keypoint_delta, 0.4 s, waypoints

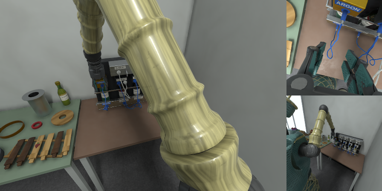R -273 454 701, -4 99 14, 96 0 28, 50. Base. Head -42 37. Camera 762, 0 60 80, 100 0 0

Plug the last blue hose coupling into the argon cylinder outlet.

R502494490502502500501500500 B500500500 E501500
